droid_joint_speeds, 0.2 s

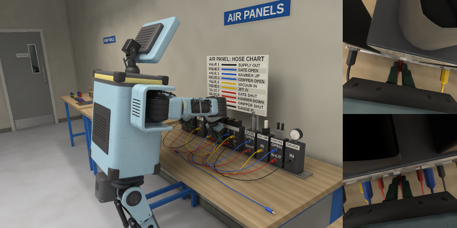R joints 92 2 -106 63 -112 63 -110, 583 8 904, 37 0 -93, 1 -100 0, 12. L joints 95 47 -110 84 -109 50 -132, 582 328 903, 39 0 -92, 1 -100 0, 12. Torso joints 508. Base. Camera -470 -1133 1471, 51 82 -24, 84 -54 -5

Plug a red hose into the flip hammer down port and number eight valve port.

[0.00, 0.00, 0.00, 0.00, 0.00, 0.00, 0.00, 1.00, 0.00, 0.00, 0.00, 0.00, 0.00, 0.00, 0.00, 1.00, 0.000, 0.000, 0.000, 0.00]
